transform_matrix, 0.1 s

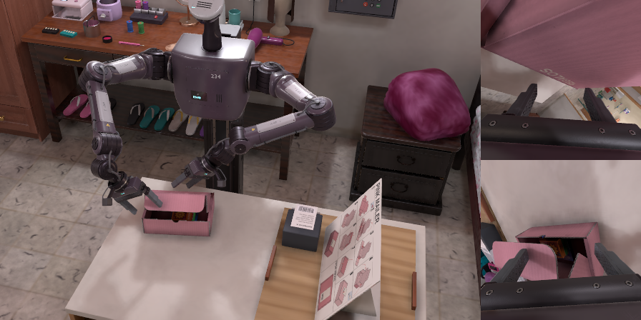R 597 -99 132, -15 53 -83, -6 -85 -53, 106. L 429 -23 103, 16 -70 -70, 71 -41 57, 74. Base. Camera 1872 487 1450, -76 -16 -63, -21 98 1
right matrix: 0.987 -0.065 -0.148 0.597 0.024 -0.848 0.530 -0.099 -0.159 -0.527 -0.835 0.132; gripper: 0.106
left matrix: 0.684 0.711 0.162 0.429 0.589 -0.408 -0.698 -0.023 -0.430 0.573 -0.698 0.103; gripper: 0.074
base: 0.000 0.000 0.000

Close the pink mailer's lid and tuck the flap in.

right matrix: 0.987 -0.065 -0.146 0.597 0.022 -0.849 0.529 -0.099 -0.158 -0.525 -0.836 0.131; gripper: 0.105
left matrix: 0.684 0.711 0.161 0.429 0.589 -0.408 -0.698 -0.023 -0.431 0.572 -0.698 0.103
